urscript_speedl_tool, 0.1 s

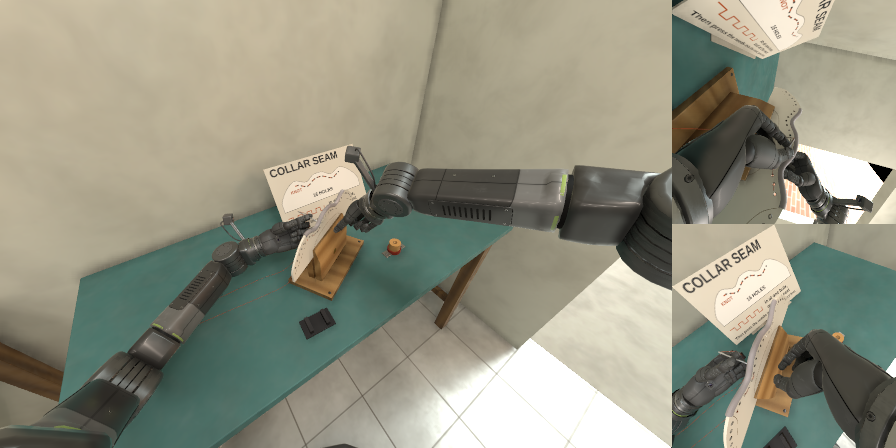R 3 389 447, -66 75 4, 41 32 86, 1, tips 15 35 124, 16 58 125, 6 43 74, -10 41 66, -22 39 59. L -85 392 487, 80 -59 -7, -43 -50 -75, 0, tips 15 -40 125, 16 -53 126, 6 -44 71, -10 -41 63, -21 -39 57. Base. Head 14 35. Camera 578, -1 65 76, 100 2 0

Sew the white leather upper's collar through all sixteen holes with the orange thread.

speedl(in_tool([0.000, 0.000, 0.000, 0.00, 0.00, 0.00]), a=5) # right
rq_move(252) # right
set_thumb([0.000, 0.000, 0.000]) # right
set_index([0.000, 0.000, 0.000]) # right
set_middle([0.000, 0.000, 0.000]) # right
set_ring([0.000, 0.000, 0.000]) # right
set_little([0.000, 0.000, 0.000]) # right
speedl(in_tool([-0.012, 0.005, 0.007, 0.01, -0.47, 0.02]), a=5) # left
rq_move(255) # left
set_thumb([0.000, 0.000, 0.000]) # left
set_index([0.000, 0.000, 0.000]) # left
set_middle([0.000, 0.000, 0.000]) # left
set_ring([0.000, 0.000, 0.000]) # left
set_little([0.000, 0.000, 0.000]) # left
set_base([0.000, 0.000, 0.00])
set_head([0.00, 0.00])
